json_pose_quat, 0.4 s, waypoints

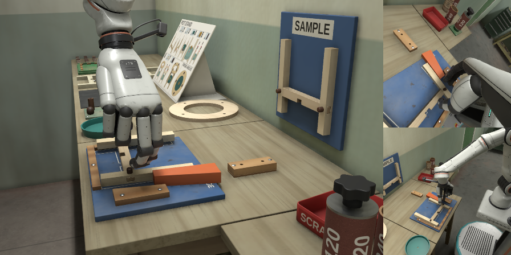R 460 225 74, -15 24 -96, 26 -93 -27, 54, tips 22 29 176, 33 104 178, 9 104 178, -14 57 94, -30 56 85. Base. Camera 392 -500 362, 24 91 -33, 97 -26 -2
{"arm": {"position": [0.460, 0.225, 0.074], "rotation": [0.132, -0.980, -0.138, 0.056], "gripper": 0.054, "thumb": [0.022, 0.029, 0.176], "index": [0.033, 0.104, 0.178], "middle": [0.009, 0.104, 0.178], "ring": [-0.014, 0.057, 0.094], "little": [-0.030, 0.056, 0.085]}, "base": [0.000, 0.000, 0.000]}

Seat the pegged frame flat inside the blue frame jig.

{"arm": {"position": [0.452, 0.235, 0.076], "rotation": [0.123, -0.913, -0.382, 0.076], "index": [0.034, 0.104, 0.178], "little": [-0.030, 0.055, 0.085]}}
